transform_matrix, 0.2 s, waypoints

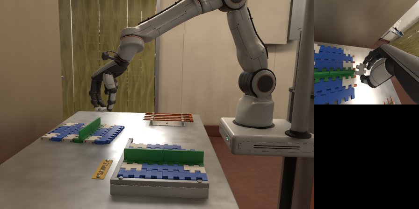R 681 78 86, 1 -1 -100, 79 -61 1, 37, tips 21 36 176, 35 100 179, 9 87 176, -14 58 83, -30 58 75. Base. Camera 420 1213 315, 4 -98 -19, -100 -5 2
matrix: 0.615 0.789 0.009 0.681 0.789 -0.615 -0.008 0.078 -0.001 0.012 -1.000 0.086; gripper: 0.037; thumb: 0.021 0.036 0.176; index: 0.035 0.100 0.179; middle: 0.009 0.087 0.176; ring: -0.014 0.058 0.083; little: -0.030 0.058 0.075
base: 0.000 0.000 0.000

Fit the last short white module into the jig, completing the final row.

matrix: 0.573 0.820 -0.003 0.635 0.820 -0.573 -0.004 0.120 -0.005 -0.001 -1.000 0.092; gripper: 0.022; thumb: 0.023 0.048 0.173; index: 0.033 0.087 0.176; ring: -0.015 0.059 0.081; little: -0.030 0.058 0.074
